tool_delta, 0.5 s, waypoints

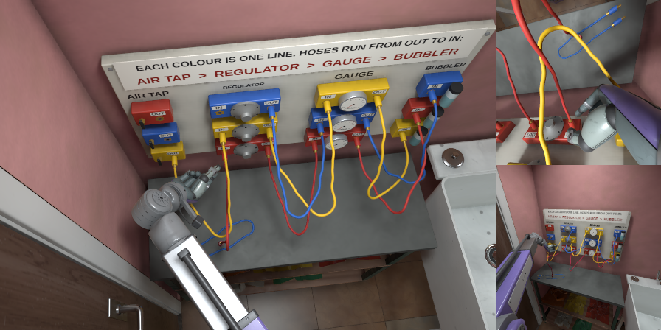R -85 1014 416, 65 14 75, -22 98 0, 10, tips 15 27 122, 15 67 123, 6 36 87, -8 31 78, -18 32 70. Base. Camera 1277, 0 92 40, 100 0 0

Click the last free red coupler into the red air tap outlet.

R514478434483520540499t500500500i500500500m500500499r500500499l500500500 B500500500
